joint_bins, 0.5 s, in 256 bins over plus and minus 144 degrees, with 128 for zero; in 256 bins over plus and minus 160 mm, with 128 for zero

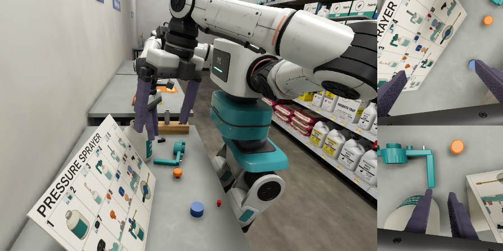R joints 101 9 -105 93 -73 75 -75, 389 31 151, -10 5 -99, 42 91 0, 30. L joints 145 72 -119 124 -69 92 -6, 369 301 323, 18 -6 -98, -82 -57 -12, 128. Torso joints 337. Base. Camera 399 787 536, -17 -90 -41, -98 16 6

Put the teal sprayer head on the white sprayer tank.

119 120 124 117 130 133 117 92 128 128 128 128 128 128 128 255 128 128 128 128
